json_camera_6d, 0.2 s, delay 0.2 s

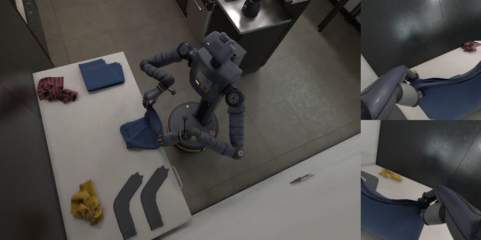R -204 -81 1389, -29 76 58, -80 13 -58, 0, tips 17 50 120, 24 60 126, 5 57 126, -13 52 122, -27 54 109. L -119 112 1312, -56 17 81, 80 -13 58, 0, tips 17 -44 122, 22 -59 126, 4 -58 125, -13 -52 122, -27 -54 109. Base. Camera 2252, 11 -41 -90
{"right": {"position": [-0.204, -0.081, 1.389], "rotation": [0.518, 0.635, -0.573, -0.805, 0.134, -0.579], "gripper": 0.000, "thumb": [0.017, 0.050, 0.120], "index": [0.024, 0.060, 0.126], "middle": [0.005, 0.057, 0.126], "ring": [-0.013, 0.052, 0.122], "little": [-0.027, 0.054, 0.109]}, "left": {"position": [-0.119, 0.112, 1.312], "rotation": [-0.205, -0.977, 0.067, 0.804, -0.129, 0.580], "gripper": 0.000, "thumb": [0.017, -0.044, 0.122], "index": [0.022, -0.059, 0.126], "middle": [0.004, -0.058, 0.125], "ring": [-0.013, -0.052, 0.122], "little": [-0.027, -0.054, 0.109]}, "base": [0.000, 0.000, 0.000]}

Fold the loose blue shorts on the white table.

{"right": {"position": [-0.204, -0.081, 1.389], "rotation": [0.517, 0.635, -0.573, -0.805, 0.134, -0.578], "gripper": 0.000, "thumb": [0.021, 0.079, 0.101], "index": [0.020, 0.035, 0.115], "middle": [0.004, 0.045, 0.120], "ring": [-0.013, 0.052, 0.122], "little": [-0.027, 0.055, 0.109]}, "left": {"position": [-0.119, 0.112, 1.313], "rotation": [-0.205, -0.977, 0.066, 0.806, -0.130, 0.577], "gripper": 0.000, "thumb": [0.021, -0.078, 0.101], "index": [0.019, -0.033, 0.113], "middle": [0.005, -0.047, 0.119], "ring": [-0.013, -0.051, 0.122], "little": [-0.027, -0.054, 0.109]}, "base": [0.000, 0.000, 0.000]}
